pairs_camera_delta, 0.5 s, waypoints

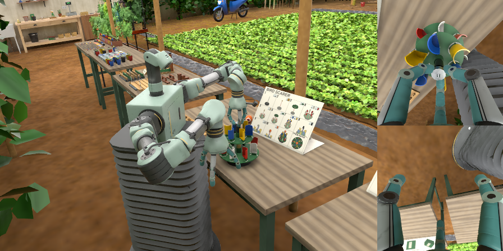R 108 167 1200, 10 90 42, 29 -43 86, 142, tips 0 -82 147, 71 41 147, -71 41 147. L 259 -13 1674, 9 90 42, 8 42 -91, 22, tips 0 16 146, 17 -12 146, -18 -10 146. Base. Camera 942, -9 -90 -42

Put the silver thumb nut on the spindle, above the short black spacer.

R: position x=+0 y=+0 z=+0 rotation rx=+0.0 ry=+0.0 rz=+0.1 | L: position x=-1 y=+1 z=+2 rotation rx=+6.2 ry=+62.3 rz=+29.1 grip=-15 thumb thumb_x=+0 thumb_y=-13 thumb_z=-6 index index_x=-21 index_y=+13 index_z=-12 middle middle_x=+22 middle_y=+7 middle_z=-11 | base forward=+0 left=+0 turn_left=+0.0
